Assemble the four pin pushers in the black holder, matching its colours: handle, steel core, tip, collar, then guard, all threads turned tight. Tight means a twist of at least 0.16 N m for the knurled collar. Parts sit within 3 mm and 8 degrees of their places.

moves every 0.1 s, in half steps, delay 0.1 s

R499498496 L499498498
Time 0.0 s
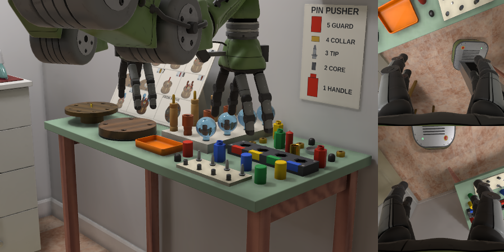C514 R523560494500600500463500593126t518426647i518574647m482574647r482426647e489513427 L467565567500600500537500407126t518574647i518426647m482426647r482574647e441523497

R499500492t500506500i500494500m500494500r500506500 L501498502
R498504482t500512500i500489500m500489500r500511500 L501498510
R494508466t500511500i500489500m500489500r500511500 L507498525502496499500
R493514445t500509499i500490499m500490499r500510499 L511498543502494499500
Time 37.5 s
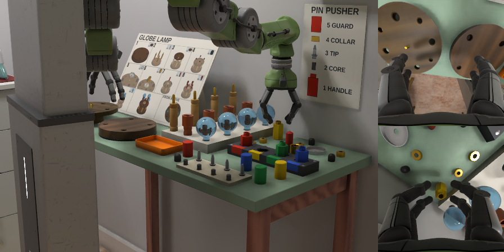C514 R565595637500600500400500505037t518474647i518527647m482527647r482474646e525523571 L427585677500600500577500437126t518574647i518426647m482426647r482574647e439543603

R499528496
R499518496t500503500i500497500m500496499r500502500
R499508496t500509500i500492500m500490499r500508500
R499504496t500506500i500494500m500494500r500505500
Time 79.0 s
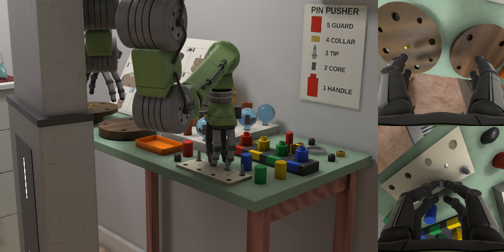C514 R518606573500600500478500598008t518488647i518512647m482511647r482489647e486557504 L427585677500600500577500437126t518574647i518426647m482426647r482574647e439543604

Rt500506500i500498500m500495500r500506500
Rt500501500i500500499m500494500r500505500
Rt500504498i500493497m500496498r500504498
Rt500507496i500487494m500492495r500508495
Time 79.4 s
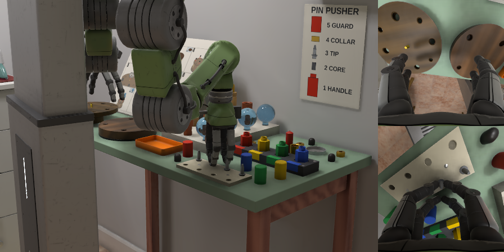C514 R518606573500600500478500598007t518490648i518512647m482507647r482493647e486557504 L427585677500600500577500437126t518574647i518426647m482426647r482574647e439543604

Rt500510495i500483493m500488493r500512493
R499498498i500485494m500489494
R499490498
R502482499
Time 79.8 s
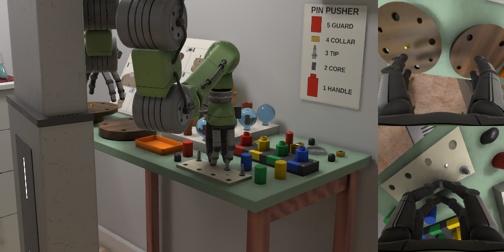C514 R518605573500600500478500598004t518491647i518510646m482506645r482494646e486557504 L427585677500600500577500437126t518574647i518426647m482426647r482574647e439543604

R512476504
R525470512
R543468525
R561468536
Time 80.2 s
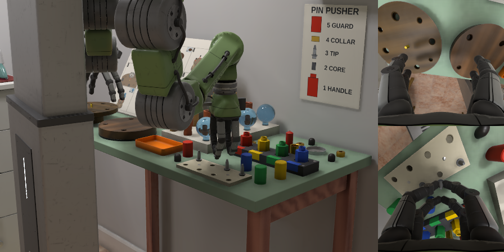C514 R522600575500600500478500598003t518491647i518510646m482506645r482494646e488556508 L427585677500600500577500437126t518574647i518426647m482426647r482574647e439543604

R572466542
R577466545
R579470544
R577472543
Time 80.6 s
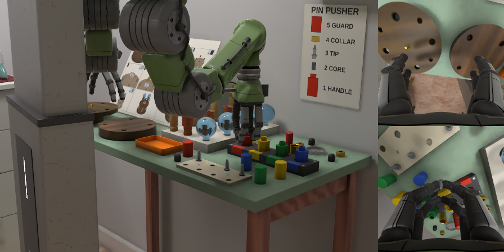C514 R538593585499600500478500598003t518491647i518510646m482506645r482494646e496554522 L427585677500600500577500437126t518574647i518426647m482426647r482574647e439543604

R566480536
R552488528
R533498516
R515506507
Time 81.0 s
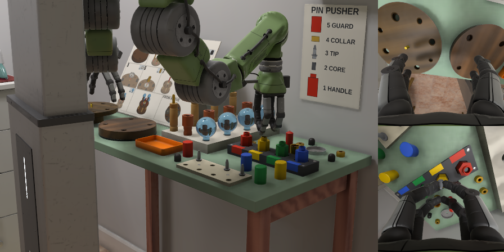C514 R552589593499600500478500598003t518491647i518510646m482506645r482494646e506550534 L427585677500600500577500437126t518574647i518426647m482426647r482574647e439543604

hold
hold
R499498498
hold
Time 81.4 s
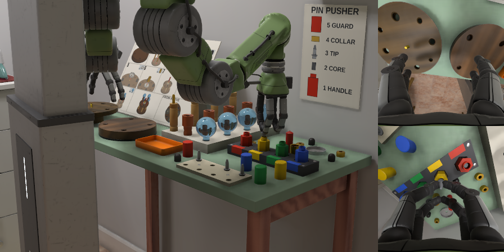C514 R553590593500600500478500598003t518491647i518510646m482506645r482494646e508550535 L427585677500600500578500437126t518574647i518426647m482426647r482574647e439543604

hold
R499502498
R499504498
R499506496
R499508496
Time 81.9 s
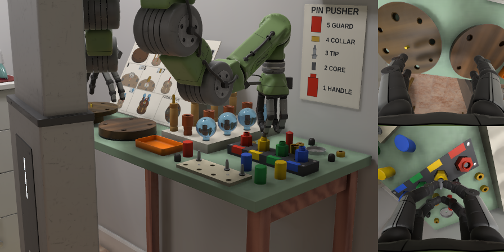C514 R553591594500600500478500598003t518491647i518510646m482506645r482494646e508550535 L427585677500600500577500437126t518574647i518426647m482426647r482574647e439543604

R499510498
R499510498
hold
hold
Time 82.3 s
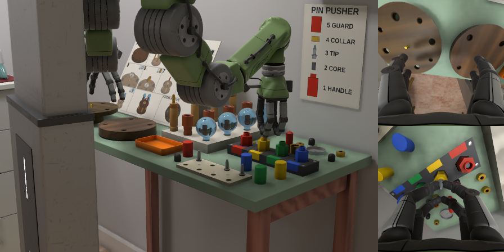C514 R553593594500600500478500598003t518491647i518510646m482506645r482494646e507551535 L427585677500600500578500437126t518574647i518426647m482426647r482574647e439543604

R499500498500498500500t500508497i500490496m500492496r500508496
R499500498500494500500t500503499i500496499m500497499r500503499
Rt500499500i500501500m500501500r500499500
Rt500499500m500501500r500499500
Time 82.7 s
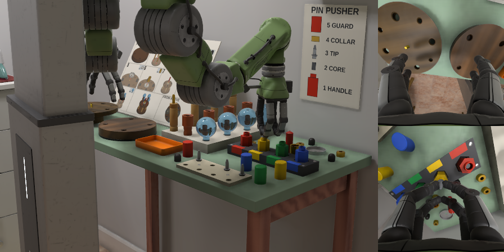C514 R553593594500600500476500597004t518490647i518510646m482506645r482494646e507551535 L427585677500600500577500437126t518574647i518426647m482426647r482574647e439543604

Rt500498500i500502500m500502500r500498500
R499498498t500498500i500502500m500502500r500498500
R499490498500502500500t500494500i500506500m500506500r500493500
R499480496500506500500i500505500m500507501
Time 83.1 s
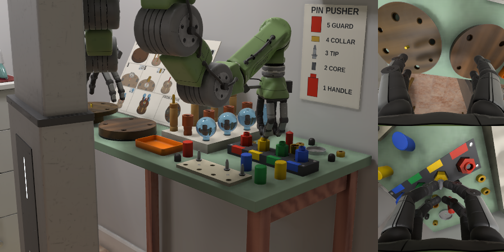C514 R553593594500600500475500597008t518488647i518512647m482508646r482492646e507551535 L427585677500600500577500437126t518574647i518426647m482426647r482574647e439543604

R494470496t500497500i500503500r500494501
R488462496
R471468491m500502500
R450482486r500499500
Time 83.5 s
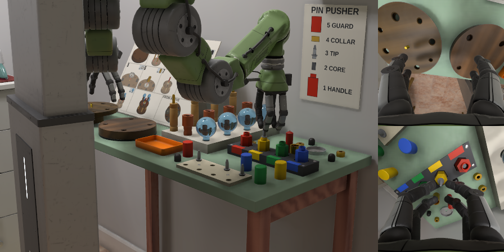C514 R552587593500600500478500598017t518483647i518516647m482515647r482485647e507548535 L427585677500600500578500437126t518574647i518426647m482426647r482574647e439543604

R429500480r500499500
R415516477
R408526473
R408530473
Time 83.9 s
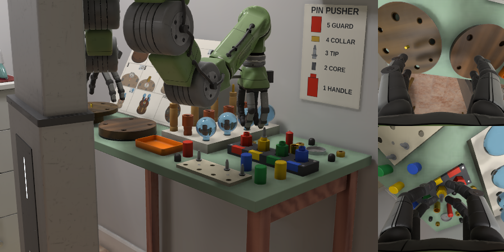C514 R537587590500600500478500598017t518483647i518516647m482516646r482484647e499550528 L427585677500600500578500437126t518574647i518426647m482426647r482574647e439543604

R410534474
R415536477
R428534481
R443534484
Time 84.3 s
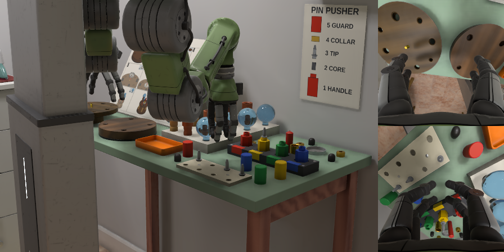C514 R518594585501600500478500598017t518483647i518516647m482516646r482484647e492556516 L427585677500600500577500437126t518574647i518426647m482426647r482574647e439543604

R467536490
R485540495
R497534499
R500522500
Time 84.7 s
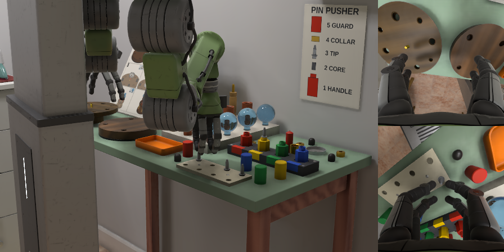C514 R509602582500600500478500598017t518483647i518516647m482516646r482484647e490559511 L427585677500600500577500437126t518574647i518426647m482426647r482574647e439543604

R501510497
R499502498
hold
hold
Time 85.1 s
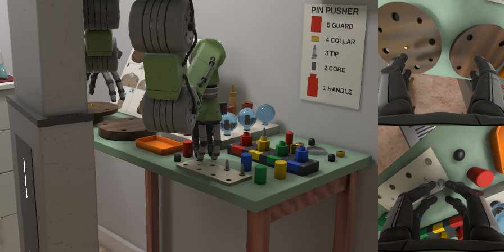C514 R509605583500600500478500598017t518483647i518516647m482516646r482484647e490559510 L427585677500600500577500437126t518574647i518426647m482426647r482574647e439543604

R501502497t500504500i500497500m500498500r500503500
Rt500506500i500495500m500495500r500505500
Rt500506500i500495500r500505500
R499500498t500506500i500495500m500495500r500505500
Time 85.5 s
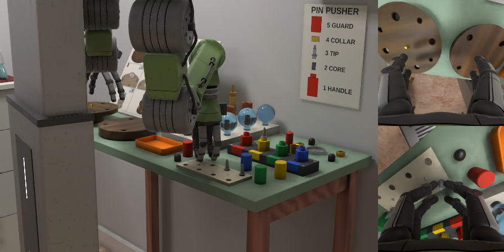C514 R510606582500600500478500598010t518488647i518513647m482513646r482487647e490559510 L427585677500600500577500437126t518574647i518426647m482426647r482574647e439543604

Rt500506500i500495500m500495500r500505500
Rt500501499i500499500m500495500r500505500
Rm500495500r500506500
Rt500505498i500495498m500499499r500502499
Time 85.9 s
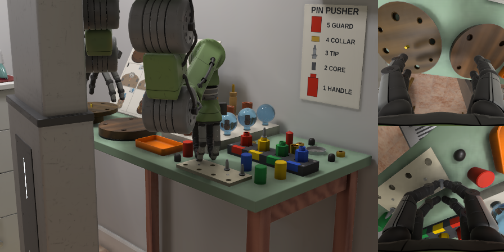C514 R510606582500600500478500598006t518490647i518512648m482508647r482493647e490559510 L427585677500600500577500437126t518574647i518426647m482426647r482574647e439543604

Rt500509497i500491496m500494497r500506496
Rt500512496i500486494m500490494r500511494
Rt500512495i500484493m500488494r500512494
R499492498
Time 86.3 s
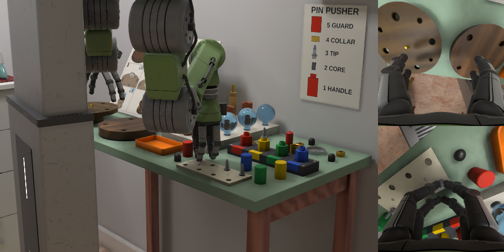C514 R510606582500600500478500598004t518492647i518512647m482506645r482495646e490559510 L427585677500600500577500437126t518574647i518426647m482426647r482574647e439543604

R502482499t500510495
R511474507
R522470515
R542468528
